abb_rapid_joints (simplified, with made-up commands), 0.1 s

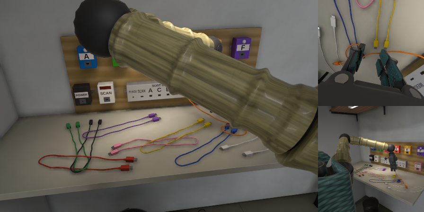R joints 111 19 -87 113 71 -67 27, 227 -817 112, -12 -5 -99, 42 -91 0, 42. Torso joints 609. Base. Camera 386 39 527, 6 -89 -44, -100 -6 -3
MoveAbsJ [111.4,18.8,-87.0,113.1,71.1,-66.8,27.3], v10, fine, tool0;
g_MoveTo 41.9;
Set_torso [609.4];
Set_base [0.0,0.0,0.0];

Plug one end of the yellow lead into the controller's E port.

MoveAbsJ [113.1,17.7,-85.8,110.7,70.5,-64.7,16.1], v300, fine, tool0;
